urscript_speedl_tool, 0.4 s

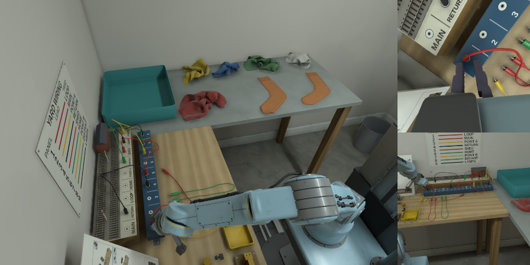R -143 792 383, -50 82 29, 53 2 85, 17. Base. Camera 865, 0 69 72, 100 0 0

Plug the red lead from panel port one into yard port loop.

speedl(in_tool([0.103, 0.086, -0.147, -0.02, -0.13, 0.23]), a=5)
rq_move(194)
set_base([0.000, 0.000, 0.000])
